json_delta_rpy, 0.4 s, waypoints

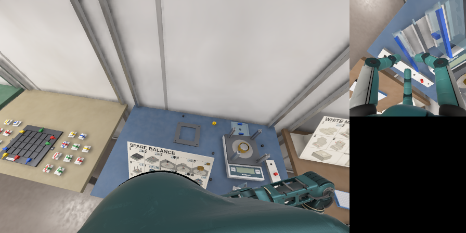R -33 -485 143, 0 0 -100, 98 -19 0, 36, tips 0 -27 152, 23 13 152, -23 13 152. Base. Camera 100 -23 875, 56 -18 -81, -30 -95 0

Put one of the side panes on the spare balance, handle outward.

{"arm": {"position": {"x": -2.2, "y": 1.8, "z": -28.9}, "rotation": {"roll": -0.2, "pitch": -0.5, "yaw": 0.0}, "thumb": {"thumb_x": 0.0, "thumb_y": -0.1, "thumb_z": 0.0}, "index": {"index_x": -0.3, "index_y": 0.4, "index_z": 0.0}, "middle": {"middle_x": 0.3, "middle_y": 0.4, "middle_z": 0.0}}}
